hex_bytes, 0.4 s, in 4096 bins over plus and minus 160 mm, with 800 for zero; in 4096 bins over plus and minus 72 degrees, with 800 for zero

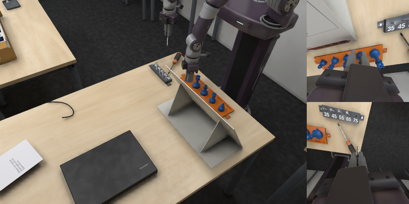R 88 743 1199, 0 100 1, -80 0 61, 8. L 193 843 922, 1 100 0, -15 1 99, 18. Base. Camera 942, 0 75 67, 100 0 0

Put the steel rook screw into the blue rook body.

7FD803800800800800FFFB03B8B8047FE7F37F2CE0800800800
